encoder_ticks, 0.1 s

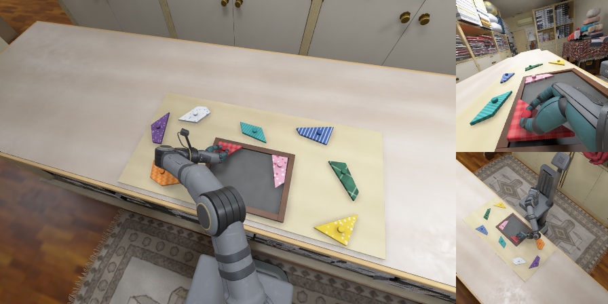R joints -26 59 35 72 96 -102 22, 527 216 950, 79 -26 -55, -31 -95 0, 7, tips 13 24 104, 14 50 106, 6 38 53. Torso joints 545. Base. Camera 174 44 1642, 44 20 -88, 29 -96 -7
1756,2723,2442,2865,3146,886,2302,7,13,24,104,14,50,106,6,38,53,545,0,0,2048

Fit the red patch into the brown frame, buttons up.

1753,2732,2440,2857,3148,881,2307,0,14,35,102,15,39,102,6,37,54,545,0,0,2048
